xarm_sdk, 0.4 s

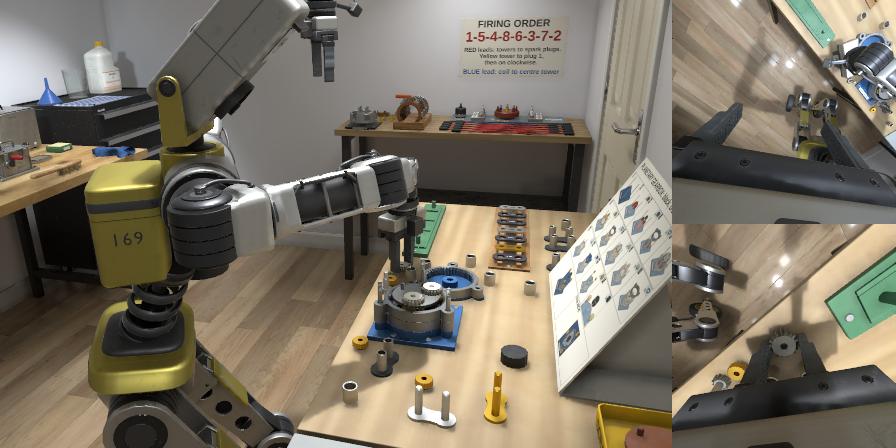R 458 141 834, 0 0 -100, 83 55 0, 38. L 339 340 1229, 0 0 -100, 0 -100 0, 110. Base. Camera 54 -972 1366, 21 91 -35, 97 -24 -3
right.set_servo_cartesian([458.3, 141.5, 834.3, 179.8, 0.2, 123.6])
right.set_gripper_position(293)
left.set_servo_cartesian([338.6, 340.1, 1229.4, 180.0, -0.1, 0.1])
left.set_gripper_position(850)
base.move(0.0, 0.0, 0.0)

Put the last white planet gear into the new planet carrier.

right.set_servo_cartesian([457.8, 140.6, 856.8, 179.8, 0.2, 123.6])
right.set_gripper_position(247)
base.move(-0.2, 0.0, 0.0)
